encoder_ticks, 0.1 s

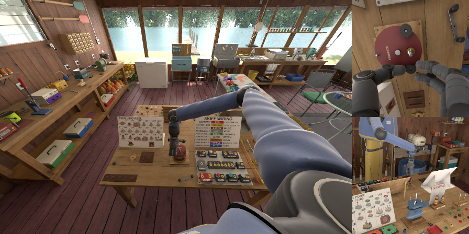R joints 80 43 -109 106 -68 -14 6, 669 -237 103, 0 0 -100, -83 56 0, 20, tips 0 -22 158, 15 21 160, -15 21 160. Torso joints 920. Base. Camera 137 -39 934, 72 -28 -63, -37 -93 0
2964,2533,812,3252,1277,1894,2118,20,0,-22,158,15,21,160,-15,21,160,920,0,0,2048

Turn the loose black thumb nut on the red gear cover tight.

2981,2527,787,3253,1292,1902,1851,12,0,-17,158,15,16,160,-15,16,160,920,0,0,2048
